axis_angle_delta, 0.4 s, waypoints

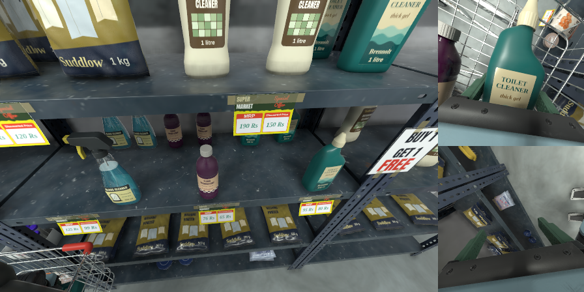R 273 -331 649, 49 20 -85, -87 9 -48, 110. L 172 638 534, -7 15 -99, 88 48 1, 86. Base. Head 10 39. Camera 176 16 1370, 77 14 -63, 17 -98 0

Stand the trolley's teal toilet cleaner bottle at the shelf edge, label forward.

right position: 0.0 0.0 0.0
left position: -0.6 -2.0 14.7; rotation: 0.04 -0.28 -0.96 0.6; gripper: 6.6
base: 0.0 0.0 0.0
